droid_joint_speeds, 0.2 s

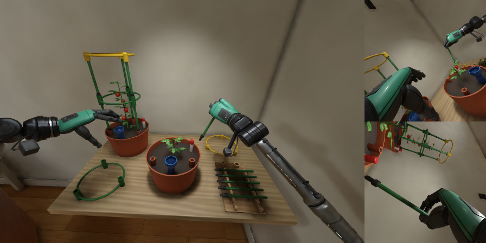R joints 42 36 -24 106 11 -32 -30, 695 -209 335, 91 -33 -25, 40 83 38, 6, tips 15 37 124, 24 58 125, 7 57 126, -10 42 56, -22 42 51. L joints 35 42 0 102 89 -61 -35, 587 229 306, 41 -45 -79, -54 59 -61, 96, tips 15 9 124, 21 -102 125, 4 -103 125, -12 -103 122, -27 -98 105. Torso joints 201. Base. Head -4 19. Camera 174 -7 574, 87 -7 -49, -7 -100 1

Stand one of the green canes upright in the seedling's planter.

[0.65, -0.24, -0.61, -0.36, -0.06, -0.01, -0.45, 1.00, 0.000, 0.000, 0.000, 0.000, 0.000, 0.000, 0.000, 0.000, 0.000, 0.000, 0.000, 0.000, 0.000, 0.000, 0.000, 0.00, 0.00, 0.00, 0.00, 0.00, 0.00, 0.00, 0.00, 0.000, 0.000, 0.000, 0.000, 0.000, 0.000, 0.000, 0.000, 0.000, 0.000, 0.000, 0.000, 0.000, 0.000, 0.000, 0.000, 0.000, 0.000, 0.00, 0.00, 0.00]
